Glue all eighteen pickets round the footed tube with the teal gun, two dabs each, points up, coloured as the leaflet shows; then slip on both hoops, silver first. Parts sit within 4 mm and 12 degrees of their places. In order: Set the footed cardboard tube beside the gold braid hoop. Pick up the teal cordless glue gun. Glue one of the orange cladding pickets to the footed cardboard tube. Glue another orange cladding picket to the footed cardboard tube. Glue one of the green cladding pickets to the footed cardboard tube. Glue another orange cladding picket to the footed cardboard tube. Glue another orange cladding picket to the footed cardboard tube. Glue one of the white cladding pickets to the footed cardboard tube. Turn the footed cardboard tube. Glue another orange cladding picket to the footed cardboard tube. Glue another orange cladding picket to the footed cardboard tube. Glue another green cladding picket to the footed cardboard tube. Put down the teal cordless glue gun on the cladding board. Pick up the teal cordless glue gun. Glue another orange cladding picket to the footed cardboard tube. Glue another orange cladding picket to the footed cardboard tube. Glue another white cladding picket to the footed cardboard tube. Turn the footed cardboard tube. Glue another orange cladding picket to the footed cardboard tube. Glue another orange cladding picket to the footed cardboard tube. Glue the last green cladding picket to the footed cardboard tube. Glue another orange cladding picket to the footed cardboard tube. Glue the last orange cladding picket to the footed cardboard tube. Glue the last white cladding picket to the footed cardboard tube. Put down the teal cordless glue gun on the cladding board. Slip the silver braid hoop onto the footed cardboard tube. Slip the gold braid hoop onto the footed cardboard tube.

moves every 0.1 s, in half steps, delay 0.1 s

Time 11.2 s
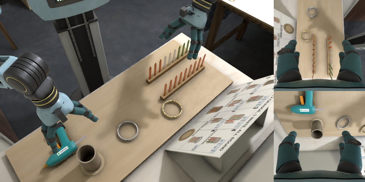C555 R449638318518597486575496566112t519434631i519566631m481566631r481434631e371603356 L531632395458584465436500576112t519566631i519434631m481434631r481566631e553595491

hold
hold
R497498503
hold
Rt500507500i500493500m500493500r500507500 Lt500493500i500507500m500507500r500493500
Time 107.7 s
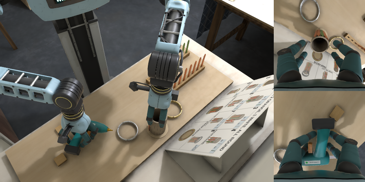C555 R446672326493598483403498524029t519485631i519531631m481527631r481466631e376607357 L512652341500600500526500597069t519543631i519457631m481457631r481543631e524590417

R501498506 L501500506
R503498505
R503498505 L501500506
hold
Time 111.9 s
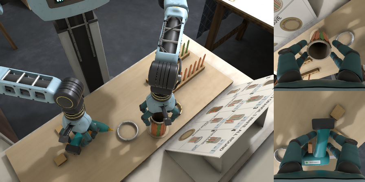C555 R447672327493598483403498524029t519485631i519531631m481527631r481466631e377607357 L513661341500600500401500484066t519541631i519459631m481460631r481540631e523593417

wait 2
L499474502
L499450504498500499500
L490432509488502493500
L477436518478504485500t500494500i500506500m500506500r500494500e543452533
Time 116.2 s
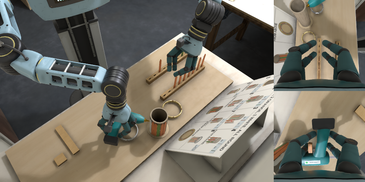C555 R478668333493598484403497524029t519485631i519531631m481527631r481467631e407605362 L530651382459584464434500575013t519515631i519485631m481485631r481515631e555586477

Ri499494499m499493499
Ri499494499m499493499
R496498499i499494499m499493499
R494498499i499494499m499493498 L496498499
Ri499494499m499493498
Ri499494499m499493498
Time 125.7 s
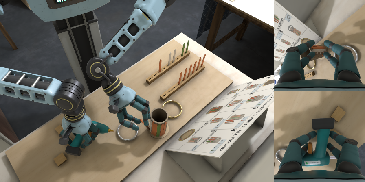C555 R447672325493598484403498524030t519485631i519531631m481527631r481467631e378607356 L498657335560566456422561486023t519520631i519481631m481480631r481520631e512588411

L523490509
L531492509
L531494509
L522498507
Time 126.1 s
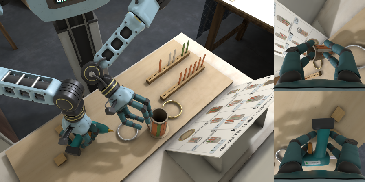C555 R447672325493598484403498524030t519485631i519531631m481527631r481467631e378607356 L501656336569558457431572488023t519520631i519480631m481480631r481520631e509588410

L515498505
L509498504
L507498504
L507498504
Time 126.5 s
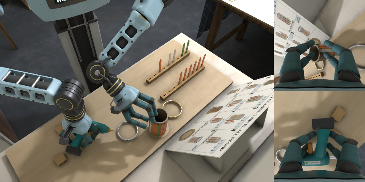C555 R447672326493598484403498524030t519485631i519531631m481527631r481467631e378607356 L504656336569558457431572488023t519520631i519480631m481480631r481520631e512588411

hold
hold
hold
L492480508503508505500t500496501i500505500m500505500r500495500
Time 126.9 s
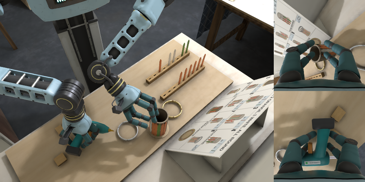C555 R447672326493598484403498524030t519485631i519531631m481527631r481467631e378607356 L505656336569558457431572488023t519520631i519480631m481480631r481520631e512588411

L485462516505518513500e535460519
L489458540507526521500t500498501i500502500m500502500r500498500e566448538
L500470564508530527500t500496499i500507498m500507498r500493498e589450557
L513486583511534528500t500499500i500501500m500501500r500499500e602460575
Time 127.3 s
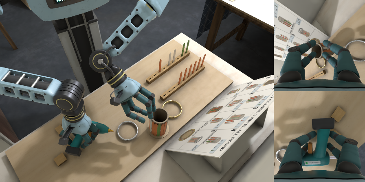C555 R447672325493598484403498524030t519485631i519531631m481527631r481467631e378606357 L503650341557566451424565499015t519516631i519485631m481484631r481516631e522580416

L518494588511534528500
L521498590511534528500
L521498590511532528500m500499500
L521500590511532528500
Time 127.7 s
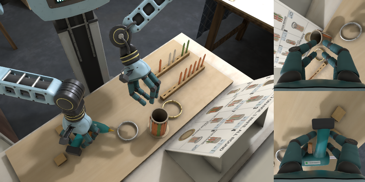C555 R447672326493598484403498524030t519485631i519531631m481527631r481467631e378607357 L506650354537576446417553517013t519515631i519486631m481485631r481515631e535576428

R503496503 L521500590511534528500
R521496512 L521500590511534528500e562504627
R544494523 L521498590511534528500e551506632
R574492536500498500500 L521500590509534529500e540518637
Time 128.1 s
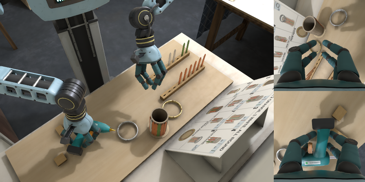C555 R449672326493598484403498524030t519485631i519531631m481527631r481467631e379607357 L509650369513583446415537537014t519515632i519485631m481485631r481515631e549577449

R597490545 L520500588509534529500e530536639
R609490547 L520500588509534529500e517546634
R610490542 L522500587511534528500
R593492528 L522500585511534528500
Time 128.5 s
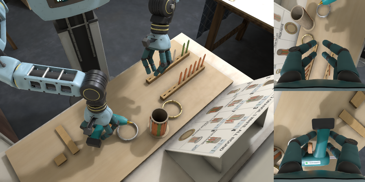C555 R466671333493598484403497524030t519485631i519531631m481527631r481467631e392607358 L512650384488586451419521555014t519515632i519485631m481485631r481515631e555581473

R571494512 L519500584510534526500
R541496501 L517500580510532526500
R518496498 L515500573509530522500
L509500549506520517500
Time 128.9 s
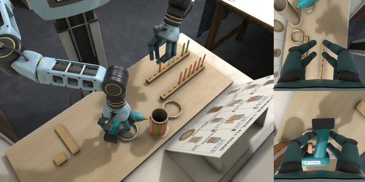C555 R478670335493598484403497524030t519485631i519531631m481527631r481467631e407606362 L515650399466585460429505571014t519515632i519485631m481485631r481515631e553588492

hold
hold
R496498501
hold
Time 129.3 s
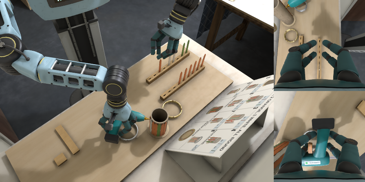C555 R478670335493598484403497524030t519485631i519531631m481527631r481467631e407606362 L516651403459584464434500575014t519515632i519485631m481485631r481515631e552591498

hold
L497498503
R496498501 L494498501
R496498499 L494498501
L494498501
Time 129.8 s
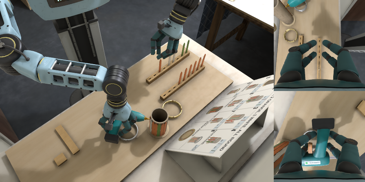C555 R478670335493598483403497524030t519485631i519531631m481527631r481467631e407606362 L516651403459584464434500575014t519515632i519485631m481485631r481515631e552591498

hold
hold
hold
Rt500508497i499488498m499489498r500510498
Rt500511496i499483496m499484496r500515497
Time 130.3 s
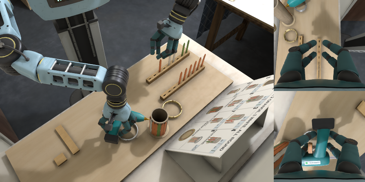C555 R478670335493598484403497524029t519485631i519531631m481527631r481467631e407606362 L516651403459584464434500575014t519515632i519485631m481485631r481515631e552591497

Ri499483496m499483496r500515497
Rt500511495i499483496
Rt500512495i499484496r500511497
Rt500511496i499484496r500511498
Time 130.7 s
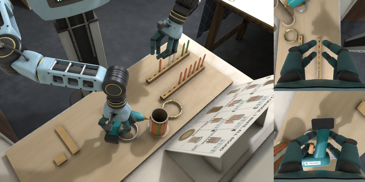C555 R478670335493598484403497524028t519486630i519529631m481526631r481471630e407606362 L516651403459584464434500575014t519515632i519485631m481485631r481515631e552591497

hold
Rt500510497i499485497m499486496r500508499 L496500501
Rt500508497i499488498m499488497r500506499 L496508501
Rt500507497i499490498m499490497r500504499 L496520501
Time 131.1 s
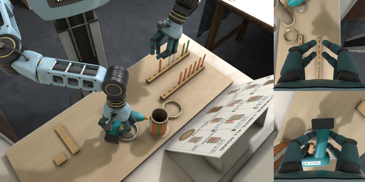C555 R478670335493598484403497524028t519485631i519529631m481526631r481470630e407606362 L516651403459584464434500575014t519515632i519485631m481485631r481515631e552591497

Rt500506498i499491498m499492498r500504499 L499530502
R497500503i499492498m499493498r500504499 L499534502
R497520503i499493499m499493499 L499532502
R495540503t500505499i499493499m499494499r500504500 L499528502
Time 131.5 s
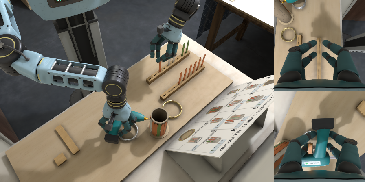C555 R478671335493598483403497524029t519485631i519530631m481526631r481468630e407607362 L516657403459584464434500575014t519515632i519485631m481485631r481515631e552591496

R497538503i499493499m499494499
R497520503500500500500i499493499m499493499 L498506500
Rt500505498i499494499m499494498
hold
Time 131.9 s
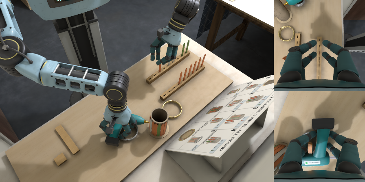C555 R478676335493598484403497524029t519485631i519530631m481527631r481466631e408609363 L516659403459584464434500575014t519515632i519485631m481485631r481515631e552591496

Ri499494499m499494498
Ri499493499m499494499
Ri499493499m499494499
Ri499493499m499494499
L498498500
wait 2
Rt500508497i499488498m499489497r500510498 Lt500494500i500505500m500505500r500495500
Rt500511496i499483496m499484496r500516497 L496500501
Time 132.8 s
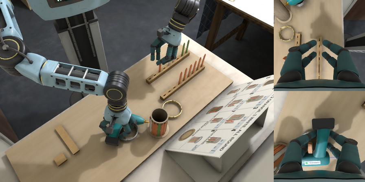C555 R478676335493598484403497524029t519485631i519531631m481527631r481467631e408609363 L516659403459584464434500575013t519515632i519485631m481485631r481515631e552591495

Ri499483496m499483496 Lt500494500i500505500m500505500r500495500
Ri499483496r500513498 Lt500494500i500506500m500505500r500495500
Rt500511495i499483496r500511498 Lt500495500i500505500m500505500r500495500
Rr500510498 Li500505500m500505500r500495500
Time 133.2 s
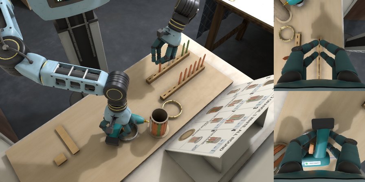C555 R478676335493598484403497524028t519486631i519530631m481526631r481471630e408609363 L516659403459584464434500575000t519506632i519492632m481492631r481508631e552591495

Lt500497499i500503499m500503499r500497499
Lt500496497i500505497m500504497r500495497
L498498500
Lm500504498r500496498
Lt500497499
